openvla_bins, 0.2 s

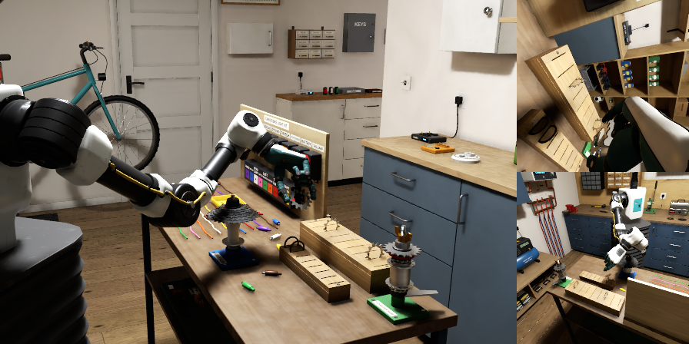R 103 62 1352, 23 90 -36, 92 -8 38, 38, tips 15 11 124, 15 84 126, 6 43 71, -10 40 63, -21 39 57. Base. Camera 581, 1 -97 -25

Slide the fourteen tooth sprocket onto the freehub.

103 120 130 102 130 117 93 128 128 128 128 128 128 128 128 128 128 128 128 128 128 128 128 128 128
